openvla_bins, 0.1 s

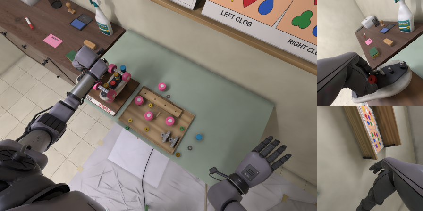R 369 165 547, 82 -18 54, 18 -82 -54, 96, tips 15 -12 123, 26 105 124, 5 106 125, -16 106 122, -40 102 103. L -377 -201 859, 0 36 93, 81 54 -21, 23, tips 15 -25 124, 22 -63 126, 5 -64 125, -11 -40 66, -27 -37 59. Base. Head 33 69. Camera 869, 0 -36 -93

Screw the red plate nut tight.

128 128 128 128 128 128 255 128 128 128 128 128 128 128 128 128 128 128 128 128 128 128 128 128 128 128 128 128 50 128 128 128 128 127 128 128 129 128 128 128 128 128 128 128 128 128 128 128 128
